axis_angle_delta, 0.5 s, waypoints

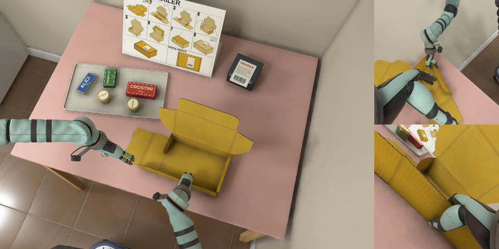R 550 -170 798, 6 0 -100, 100 1 6, 0, tips 12 33 104, 18 41 105, 3 43 104. L 505 74 935, -1 5 -100, -17 98 5, 81, tips 12 10 103, 18 -89 104, 3 -90 105. Base. Camera 297 -293 2080, 35 16 -93, 41 -91 0

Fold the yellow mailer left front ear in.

right position: 0.0 -0.1 -1.4; rotation: -0.31 0.51 0.80 0.6; thumb: 0.6 3.5 -2.1; index: -0.2 -2.4 -1.4; middle: 0.1 -1.1 -0.6
left position: -1.1 -1.8 -7.2; rotation: -0.37 -0.87 -0.34 0.3; thumb: 0.0 0.0 0.0; index: 0.0 0.0 0.0; middle: 0.0 0.0 0.0
base: 0.0 0.0 0.0
